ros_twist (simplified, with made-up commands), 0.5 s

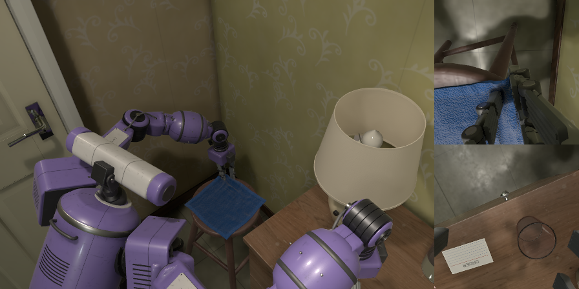R 333 -590 1004, -3 4 -100, 77 63 0, 128. L 742 88 471, -4 -10 -99, 100 -9 -3, 19. Camera -132 -687 1947, 50 46 -74, 62 -78 -7

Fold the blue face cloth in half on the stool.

right_twist: {linear: {x: 0.000, y: 0.000, z: 0.000}, angular: {x: 0.00, y: 0.00, z: 0.00}}
right_gripper: {position: 0.128}
left_twist: {linear: {x: -0.016, y: 0.001, z: -0.002}, angular: {x: 0.00, y: 0.00, z: 0.00}}
left_gripper: {position: 0.006}
